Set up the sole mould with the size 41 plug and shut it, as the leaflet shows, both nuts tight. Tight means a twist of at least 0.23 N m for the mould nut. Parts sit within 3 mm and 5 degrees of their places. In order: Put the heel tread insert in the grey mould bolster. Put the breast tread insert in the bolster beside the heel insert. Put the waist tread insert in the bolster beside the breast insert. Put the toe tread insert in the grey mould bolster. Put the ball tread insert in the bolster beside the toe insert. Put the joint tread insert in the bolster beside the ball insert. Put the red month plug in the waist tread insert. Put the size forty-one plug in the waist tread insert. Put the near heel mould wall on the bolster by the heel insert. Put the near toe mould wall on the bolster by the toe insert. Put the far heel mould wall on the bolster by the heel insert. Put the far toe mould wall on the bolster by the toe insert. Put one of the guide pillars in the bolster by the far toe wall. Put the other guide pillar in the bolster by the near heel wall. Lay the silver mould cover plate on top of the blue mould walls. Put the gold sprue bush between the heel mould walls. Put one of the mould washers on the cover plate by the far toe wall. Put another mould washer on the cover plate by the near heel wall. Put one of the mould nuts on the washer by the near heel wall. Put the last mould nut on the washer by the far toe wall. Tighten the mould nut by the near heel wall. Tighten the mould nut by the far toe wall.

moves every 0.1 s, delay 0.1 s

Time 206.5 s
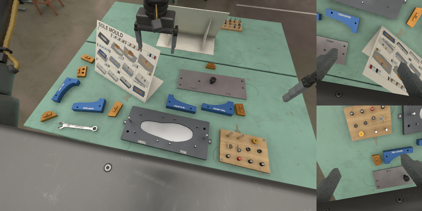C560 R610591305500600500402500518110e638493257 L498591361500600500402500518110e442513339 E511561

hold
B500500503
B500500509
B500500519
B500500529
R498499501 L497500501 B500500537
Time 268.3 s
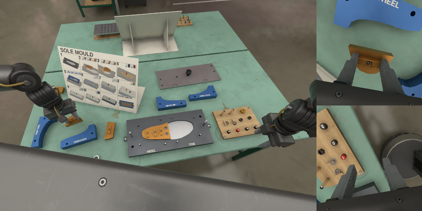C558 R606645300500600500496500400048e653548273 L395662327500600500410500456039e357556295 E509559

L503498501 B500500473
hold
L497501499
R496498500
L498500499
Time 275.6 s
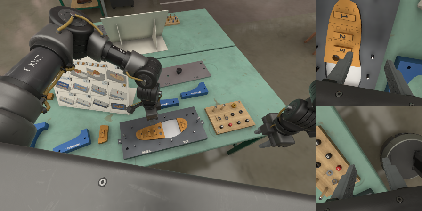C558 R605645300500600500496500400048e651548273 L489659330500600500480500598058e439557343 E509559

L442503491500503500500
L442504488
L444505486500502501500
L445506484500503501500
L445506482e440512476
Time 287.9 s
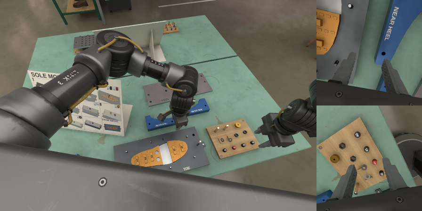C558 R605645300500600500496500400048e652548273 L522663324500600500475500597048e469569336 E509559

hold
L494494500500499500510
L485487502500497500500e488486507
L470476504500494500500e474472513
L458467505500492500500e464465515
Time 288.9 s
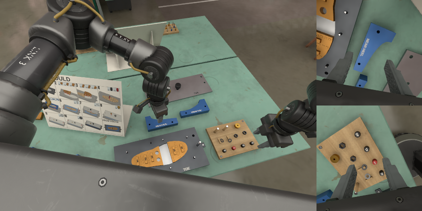C558 R605646300500600500496500400048e651549273 L496643327500600501459499591058e444548343 E509558

L447455506500489500500e446451490
L447457505499489501500e443459486
L449460504499490501500e443467482
L454471504499491500500
L456483505500492500500
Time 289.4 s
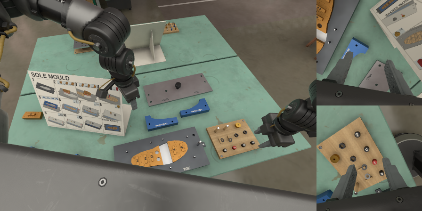C558 R605645300500600500496500400048e652548273 L470620329500600500443500582058e416526337 E509559

L450494506500491501500
L441501507500489501500
L434506507499487500500e437509467
L432508507500487500500
L432509507500487500500
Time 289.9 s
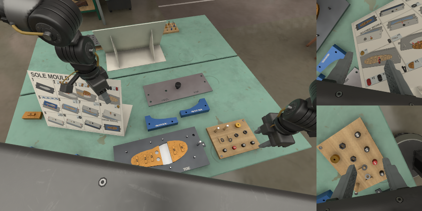C558 R605645300500600500496500400048e651548273 L443617332500600500429500571058e387526324 E509559

L433511506500487501500
L434511507500487501500
L434511507500487501500
L433510507500487500500e467515458
L432510507501487501500
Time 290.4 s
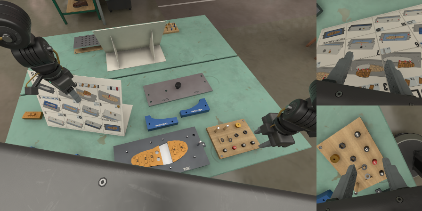C558 R605645300500600500496500400048e652548273 L410622335500600500415501553058e362535303 E509559

L433510508501487501500
L433511508500487501500
L433511508500487501500
L433512508501487501500
L433513508501487501500
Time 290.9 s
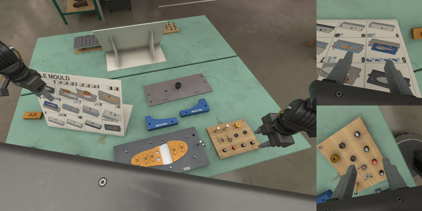C558 R605645300500600500496500400048e652548273 L376628338501600499406501533058e351543286 E509559

L433515508500487501500
L436519508500488501500
L439524508501488501500
L449534507501490501500
L459544507501492501500
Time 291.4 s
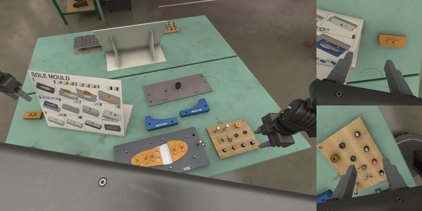C558 R605645300500600500496500400048e652548273 L344637340501600499401501511058e351547284 E509559

L467552506500494501500
L472553505500495501500
L480542505501497501500
L488528504501498501500
L495513503
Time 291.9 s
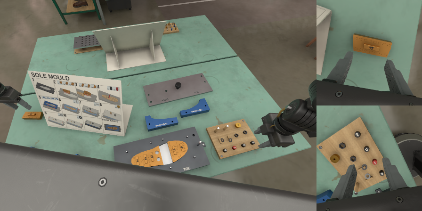C558 R605645300500600500496500400048e652548272 L326661342501600499400501500058e359561298 E509559

hold
L501500501
hold
hold
hold
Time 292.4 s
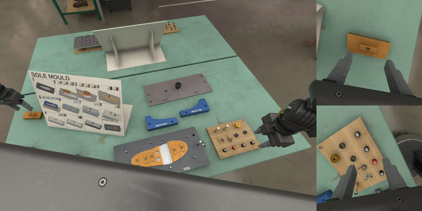C558 R605645300500600500496500400048e651548273 L325663342500600500400500500058e359562299 E509559

L502506498
L503513496
L503521495
L502525495
L502523497
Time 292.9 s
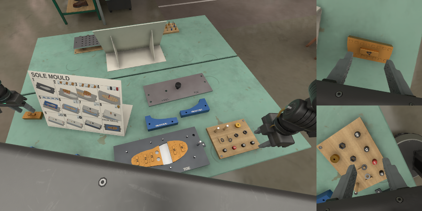C558 R605645300500600500496500400048e651548273 L326669341500600500400500500058e360566300 E509559

L501515499501499500500
L500507500
hold
hold
hold
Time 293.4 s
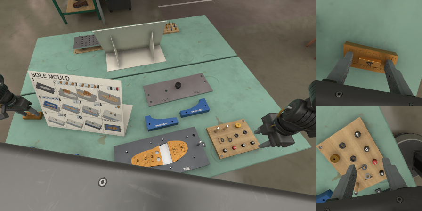C558 R605645300500600500496500400048e652548273 L326675340500600500400500499058e361569300 E509559

L500500500500500500460
L500500500500500500460
L500500500500500500460
L500500500500500500460
L500500500500500500490
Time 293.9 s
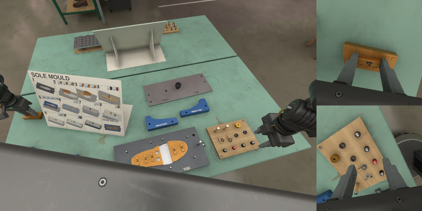C558 R605645300500600500496500400048e652548273 L326675340500600500400500499040e361569300 E509559

L500500500500500500490
L500500500500500500490
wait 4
L500492500
L501482500500501500500
L504466499500503500500
L509454497500506500500
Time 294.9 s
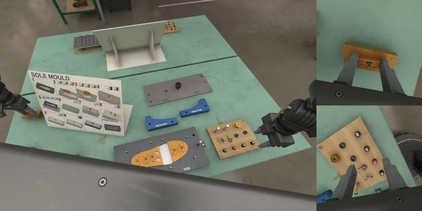C558 R605645300500600500496500400048e652548272 L327671340500600500400500500039e360567298 E509559

L518445494500512500500
L527444491500518500500
L534444490499523499500
L538448489499526499500
L544457488499531499500
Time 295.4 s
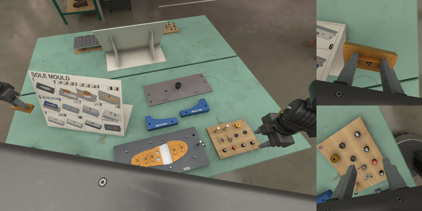C558 R605645300500600500496500400048e652548273 L340642337500600501405500531039e349550281 E509559

L550467486500536500500
L554478485499538500500
L555487484499538500500
L555495484499539499500
L556499484500539499500
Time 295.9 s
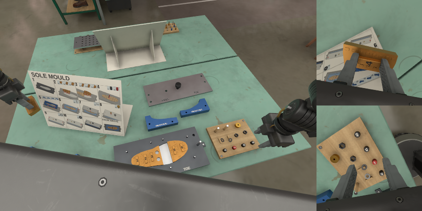C558 R605645300500600500496500400048e652548273 L366632330499600501443499582039e347549275 E509559

L556501484499539499500
L557502484499539499500
L557505484499539500500e510494525
L557507484500539500500e513493531
L556510484500539499500e517495536
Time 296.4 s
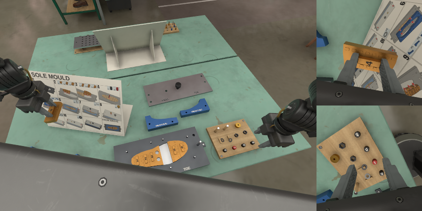C558 R605645300500600500496500400048e652548273 L391633323499600501499499600039e349548281 E509559

L556512483499539499500e522496543
L556512483499539499500
L556512483499539500500
L556513484499538500500
L556513484500539499500
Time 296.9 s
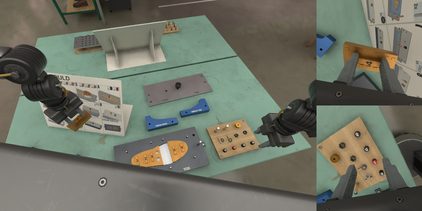C558 R605645300500600500496500400048e652548273 L421640315499600500567500574039e367547310 E509559

L555512484500538499500e557511553
L555512483500538500500e569511553
L555512483500538500500e577507550
L556512483499539500500e582510541
L554512484499538500500e581514529
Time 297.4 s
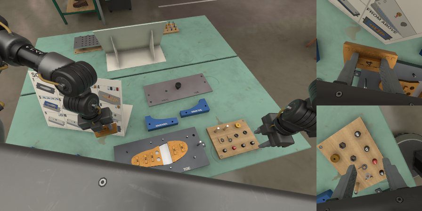C558 R605645300500600500496500400048e652548273 L449646307500600500599500516039e402553335 E509559

L555511484500538500500e580517522
L554511484500538499500e580510513
L554512484500538499500e580505506
L554512484500538500500e575507501
L555512484500538500500e567513495
